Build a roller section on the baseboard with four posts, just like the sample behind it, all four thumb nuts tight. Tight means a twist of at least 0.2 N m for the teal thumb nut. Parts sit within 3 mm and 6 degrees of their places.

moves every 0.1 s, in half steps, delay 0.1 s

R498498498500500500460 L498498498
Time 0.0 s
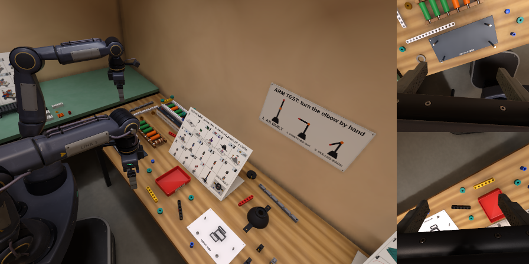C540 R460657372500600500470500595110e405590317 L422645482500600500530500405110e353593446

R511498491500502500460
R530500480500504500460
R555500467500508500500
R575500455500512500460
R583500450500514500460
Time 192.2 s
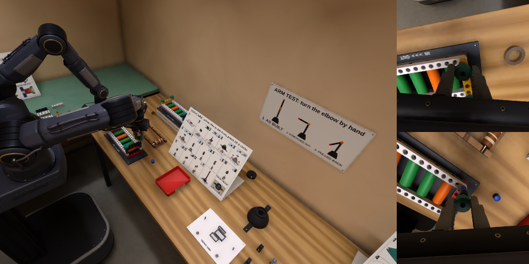C540 R443703465500600500599500484023e448606397 L390709493500600500455500589025e370579466

R498518498e503514506 L498518500
R498510500 L498510500
R498504500
hold
hold
R498504500500544500500 L498504500500544500500
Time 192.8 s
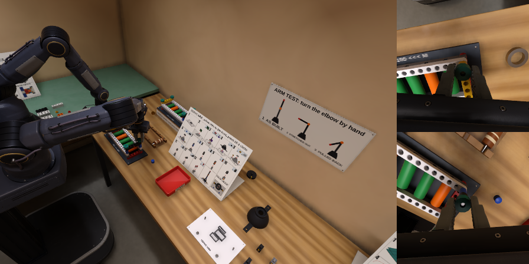C540 R443705465500600500599500484023e449608398 L390711494500600500455500589025e371581468

R498504500500586500500 L498504500500590500500
R498504500500602500500e495490507 L498504498500608500500
R498504500500604500500 L498504498500610500500
R498504500500606500500 L498504498500610500500e483500544
R498504500500602498500 L498504498500608500500
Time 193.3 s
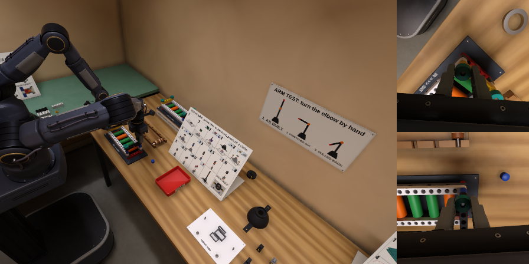C540 R443705465500600500564500423023e447605399 L390712494500600500528500596025e368580475

R498504500500604498500 L498504498500610500500
R498504500502606500500e491490513 L498504498500610498500
R498504500502604500500 L498504498500610498500
R498504500500604500500 L498504498500612500500
R498504500500604500500 L498504498500608500500
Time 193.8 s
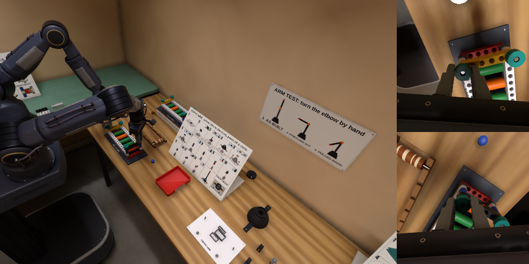C540 R443705465500600500473500404023e445600403 L390712493500600500597500526025e363580485

R498504500500604498500 L498504498500610498500
R498504500500602500500e488488518 L498502498500608500500
R498504500502604500500 L498502498500610500500e477514545
R498504500500606498500 L498502498500612500500
R498504500500604500500 L496502498500610500500
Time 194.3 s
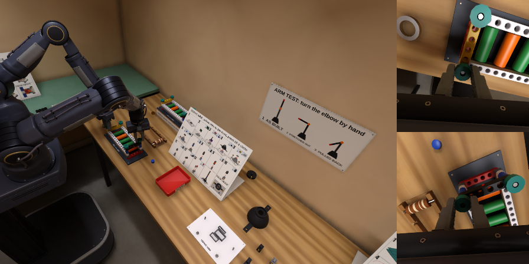C540 R443706465500600500405500468023e441595407 L390712493500600500572500431025e357582495

R498504500502604500500 L496502500500608500500
R498504500500604500500 L496502500500608500500
R498504500500604500500e482490522 L496502500500608500500
R498504500502604500500 L496502500500610500500
R498504500500604500500 L496502500500612500500
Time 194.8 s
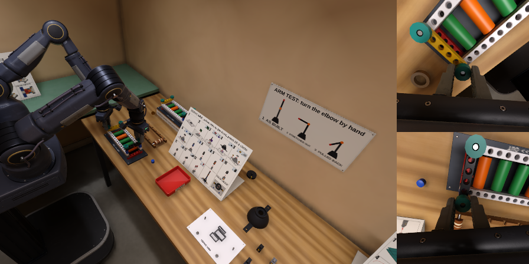C540 R443706465500600500421500561023e435590412 L390712493500600500479500402025e351586504

R498504500500604500500 L496502500500610500500
R498504500500602498500 L496502500500608500500
R498504500500606498500e475492525 L498502500500610500500
R498502500500606500500 L498502500500610500500
R498502500500606500500 L498502500500610500500
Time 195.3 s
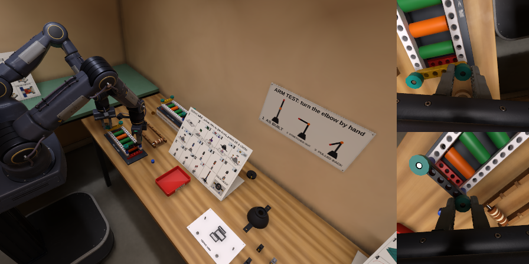C540 R443706465500600500506500600023e428586418 L390712493500600500405500468025e346591512

R496502500500604498500 L498502500500610500500
R496502500500606498500 L498502500500612500500e485526524
R496502500502604500500 L498502500500610500500
R496502500502604500500 L498502500500610500500
R496502500500602500500 L498502500500608500500
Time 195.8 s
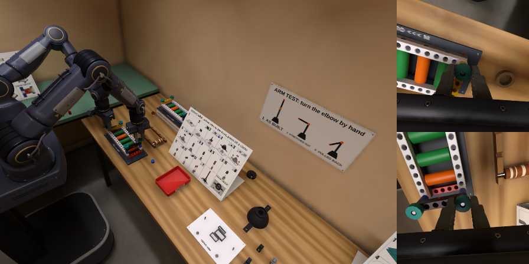C540 R443706465500600500587500550023e420583425 L390712493500600500425500566025e342597518

R496502500500602500500e473502525 L498502500500608500500
R496502500500604500500e464504532 L498500500500610500500
R496502500500596500500e447508544 L498500500500602500500
R496502500500560500500 L498500500500564500500
R498502500500522498500
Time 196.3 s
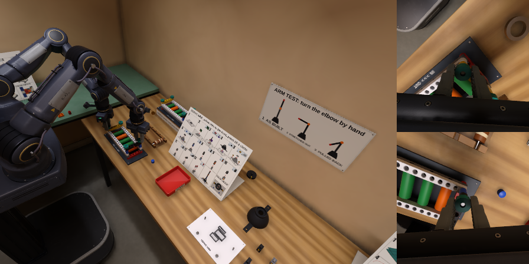C540 R443706465500600500591500459023e410583434 L390712493500600500515500599025e339601521

hold
hold
R498502500500500500511 L498500500500500500510
hold
hold
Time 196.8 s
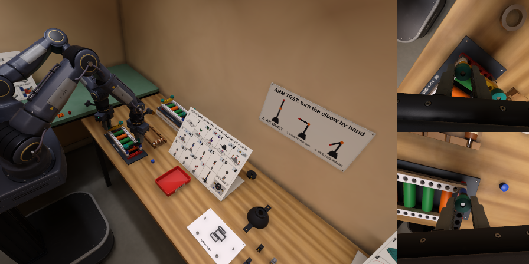C540 R443706465500600500587500450026e408583435 L390712493500600500525500597027e339601521

hold
R498498498500494500500 L500498498500492500500
R498498498500460500500e496502504 L500498498500456500500
R500498498500422500500 L500500498500416500500
R498498498500404500500 L500500498500396500500e507490493
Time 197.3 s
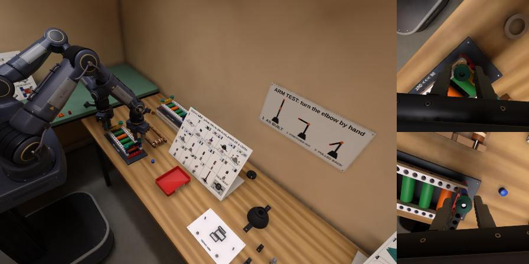C540 R442706465500600499595500469034e408583435 L390712494500600500502500600035e339601521

R500498498500404500500 L500498498500394500500
R500498498500406500500 L498498498502394500500
R500500498500404500500 L498498498502394500500
R500500498500402500500 L500498498500392500500e511488489
R500498500500404500500 L500498498500394500500
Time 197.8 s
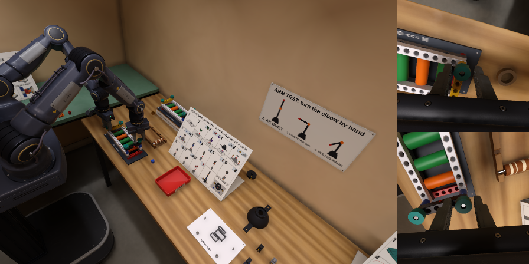C540 R442706465501600499581500558034e415583430 L390712494500600500416500554035e342596517

R498498500500406500500 L498500498500394500500
R498498498500404500500 L498500498500394500500
R500498498500402502500 L500498498500394500500
R500498498500402502500 L500498498500392500500
R500500498500404500500e533514472 L500498498500394500500e514488480
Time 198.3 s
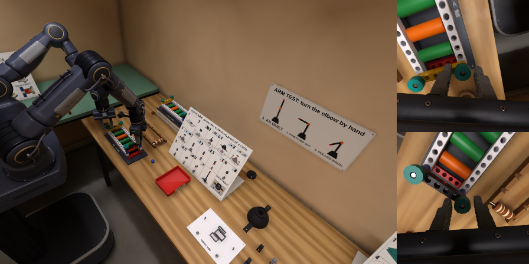C540 R443706465500600500503500600034e422584424 L390712494500600500409500458035e346591512

R498500498500404500500 L498498498500392500500
R498498498500402500500 L498500498500392500500
R498498498500402500500 L500498498500394500500
R498500500500406500500 L498498500500396500500
R498500498500404500500 L498498500500392500500
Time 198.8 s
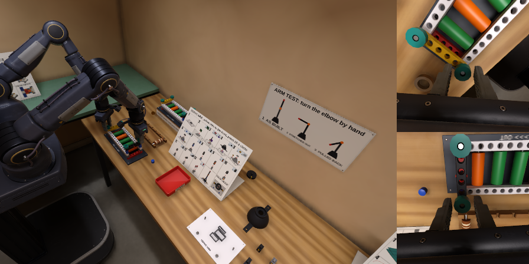C540 R443706465500600500422500563034e430586417 L390712493501600500488500401035e351586505

R500498498500404500500 L498500498498394500500
R500498498500402500500 L500500498498394500500
R498500500500404500500 L500498498500396500500
R498500500500404500500 L498498498500394500500
R498498498500402500500 L498498500500392500500
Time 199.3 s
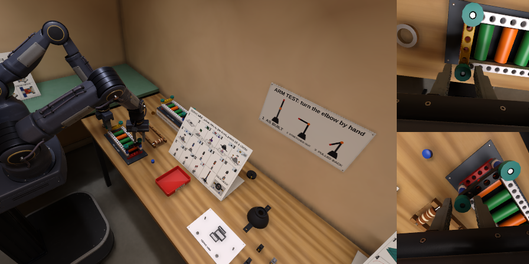C540 R442706465500600500403500477034e436591411 L390712493501600500578499437035e357582495

R498498498500402500500e522522479 L498500500500392502500e519496472
R498498500500404500500 L500498498500394500500
R500498500500404498500 L498498498500396500500
R498498498500402498500 L498500498500394500500
R498500498500404500500 L498500500500396500500
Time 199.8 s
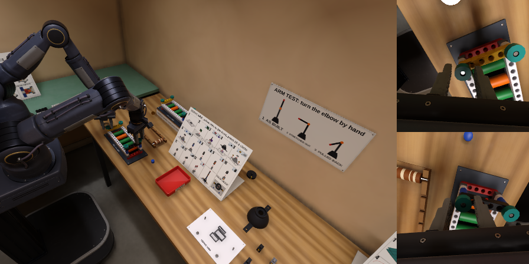C540 R443706465500600500461500408034e441596406 L390712494500600500594500534035e362580486

R498500500500404500500e518526484 L498498500500396500500
R500498500500404500500 L498498500500394500500
R498498498500404500500 L500498498500396500500
R498498498500404500500 L498498498500396500500
R498498498500404500500 L498500498500396500500e515506470
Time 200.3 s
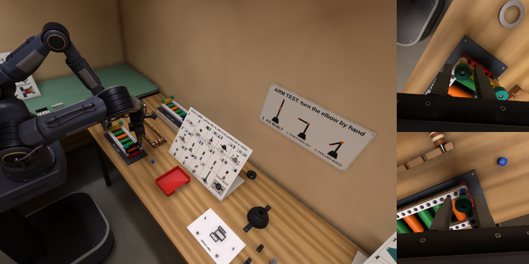C540 R442706465500600500550500413034e445601402 L390712494500600500521500598035e367580476

R498498500500404500500e514532486 L498500498500394500500
R498500500500404500500 L498498500500396500500e524514449
R500500500500410500466 L498498500500402500465e532522428
R498498498500446500500 L500498498500440500500
R498498498500482500500
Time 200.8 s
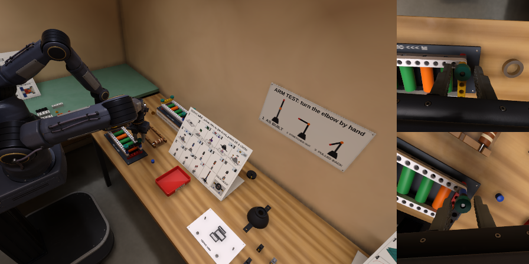C540 R443706465500600500598500481034e448607399 L390712493500600500433500574035e373583463

hold
hold
hold
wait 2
R498498500500542500500 L498500500500544500500
R498498500500584500500 L498500500500590500500
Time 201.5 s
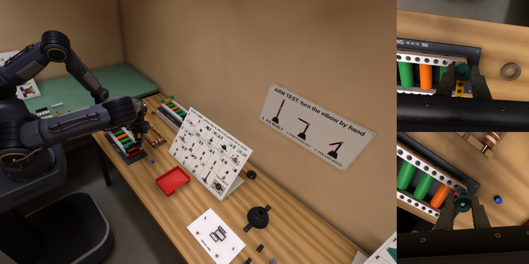C540 R443706465500600500599500484025e448607398 L390712493500600500431500572024e374584461

R498498500500598500500e493488511 L498500500500608498500
R498498500500598500500 L500500500500608498500
R498498500500600500500 L500500500500606498500
R498498500500600500500e491488513 L500500500500606498500
R498498500500600500500 L500500500500608498500
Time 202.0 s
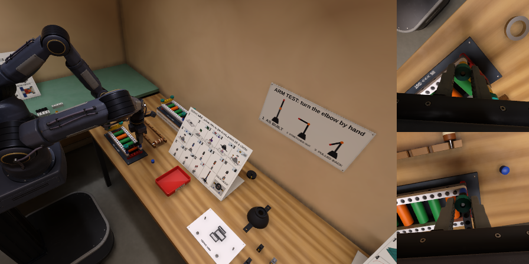C540 R443706465500600500552500415025e446602401 L390712494500600500517500599024e370581471

R498498500500598500500 L500500500500606498500
R498498500500600500500 L500500498500606498500
R498498500500598498500e489486513 L500500498500604498500
R498498500500598498500 L498500498500606498500
R498498500500598500500 L498500498500608498500
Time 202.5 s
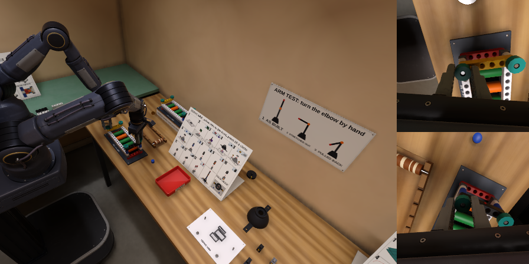C540 R443706465500600500462500408025e443598404 L390712494500600500593500538024e365580480

R498498500500598500500 L498500498500606498500
R498498500500598500500 L498500498500604498500
R498498500500598500500 L498500498498604498500
R498498500500598500500 L498500498498604500500
R498500498500598498500e484488518 L498500498500604500500e475512545
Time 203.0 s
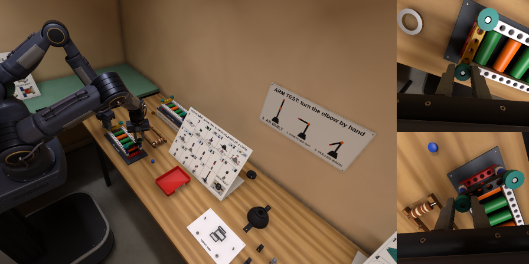C540 R443706465500600500403500477025e439593409 L390712494500600500580500440024e361581489

R498500498500598498500 L498500498500606500500
R498498498500598500500 L498500498498606500500
R498498498500598500500 L496500498498604500500
R498498498500600498500 L496500498500606500500
R496498500500600498500 L496500500500608500500
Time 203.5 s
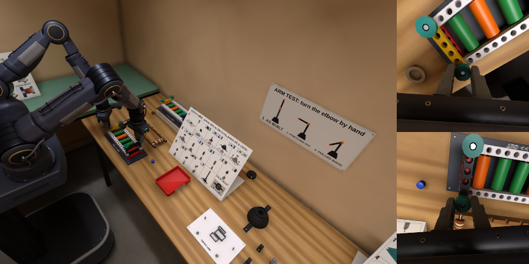C540 R443706465500600500423500564025e433588414 L390712493500600500493500400024e354584500

R496500500500598500500 L496500500500606500500
R496500500500598500500 L496500500500606500500
R496500498500596500500 L496500500500604500500
R496500500500600500500e476494523 L496500500500608500500
R496500500500598500500 L496500500500606500500
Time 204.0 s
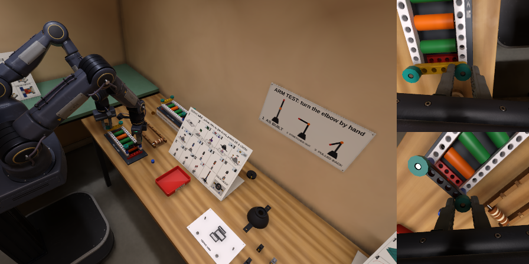C540 R443706465500600500507500600025e426585421 L390712493500600500411500454024e349589509

R496500500500598500500 L498500500500606500500
R496500500500598500500 L498500500500606500500
R496500500500598500500 L498500500500606500500
R496500500500598498500 L498500500500606500500
R496500500500598498500e473500523 L498500500500606500500
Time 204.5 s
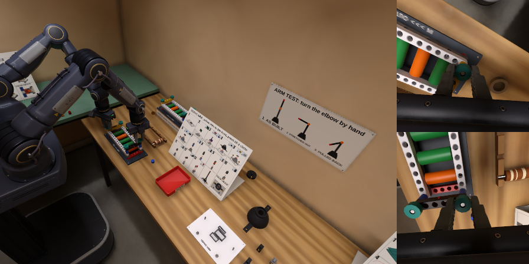C540 R443706465500600500584500554025e418583427 L390712493500600500414500550024e344594515

R496500500500600500500 L498500500500608500500
R496500500500600500500 L498500500500608500500
R496500500500600500500e462506533 L498500500500608500500
R496500500500592500500e447512544 L498500500500600500500
R498500500500554498500 L498500500500560500500
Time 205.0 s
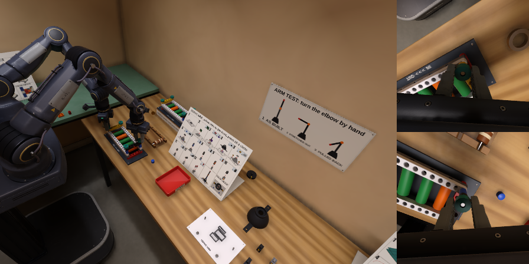C540 R443706465500600499593500463025e410583434 L390712493500600500498500600024e341598519

R498498500500518498500 L498500500500520500500
hold
hold
R498498500500498500510 L498500500500498500510
R498498500500498500509
hold
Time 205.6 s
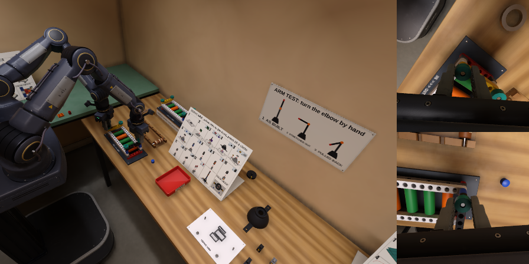C540 R443706465500600499581500441025e405584438 L390712493500600500525500597024e340600520

hold
hold
L500498498500500500500
R500500498500492500500e496504504 L500498498500494500500
R500500498500456500500e498504502 L500498498500462500500e502502500
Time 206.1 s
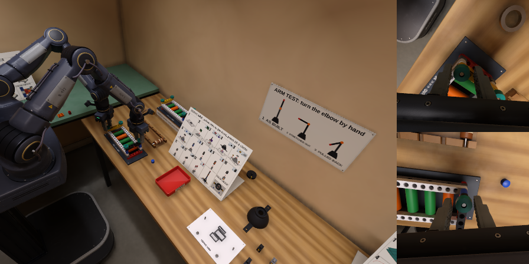C540 R442706465500600499582500442034e405584438 L390712494500600500524500597034e340600520

R498500498500418500500 L500500498500426500500
R500498498500400500500 L500498496500412500500
R500498498500394500500 L500498496500408500500
R500498498500398500500 L498498498500408500500
R498498498500396500500 L498498500500406500500
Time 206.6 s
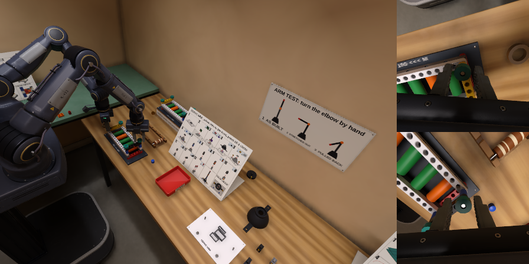C540 R442706465500600499598500521034e409583435 L390712494500600500454500589034e342597518

R500498498500398500500 L500498498500410500500e511490489
R500500498500396502500 L500500498500410500500
R500500498500396502500 L498500498500410500500
R500498498500396500500 L500498498500408500500
R498498498500396500500 L500498498500408502500
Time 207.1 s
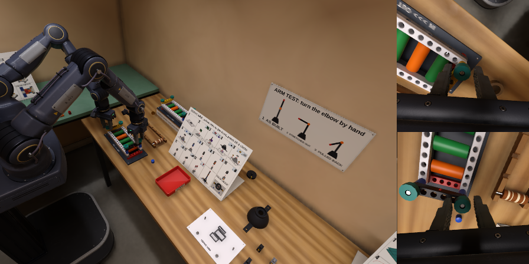C540 R443706465500600500537500593034e417583428 L390712494500600499402500522034e345593514

R498498498500398500500 L500498498500408502500e514490484
R500498498500396500500 L498498498500408500500
R498498498500398500500 L498498498500410500500
R498500498500396500500 L498500498500408500500
R498500498500396500500 L500500500500408500500
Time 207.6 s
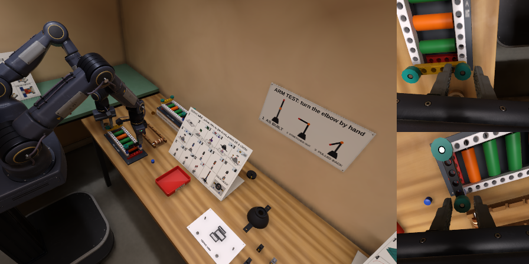C540 R442706465501600500442500581034e425584421 L390712494500600499421500439034e349589509

R500498498500398500500e533520474 L500498498500410500500
R500498498498396500500 L500498498500408500500
R500500500500398500500 L498498498500410502500
R498500500500396500500 L498498500500408502500
R498498498500396500500 L500498500500408500500
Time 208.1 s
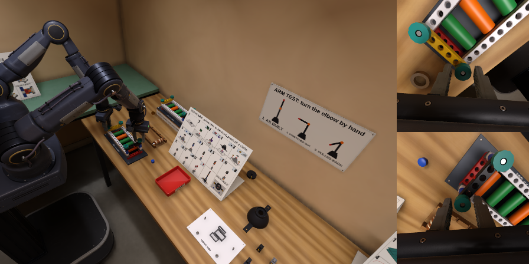C540 R443706465500600500400500497034e433589414 L390712494500600499496499400034e354584501

R498498498500394500500 L498500498500408500500
R498500498500394500500 L498500498500408500500
R498498500500398500500 L498498498500410500500
R498498500500396500500 L498498500500408500500
R498498498500396500500e522526479 L498500500500410500500e514498478
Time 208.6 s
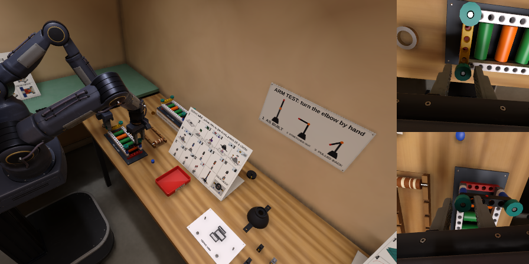C540 R443706465500600500449500414034e439593408 L390712494500600500575499433034e359581492

R498500498500396500500 L500500498500410500500
R500500498500396500500 L498498498500408500500
R500498500500396500500 L498498498500408500500
R498498500500398500500 L498498500500410500500
R498500498500394500500 L500498500500408500500
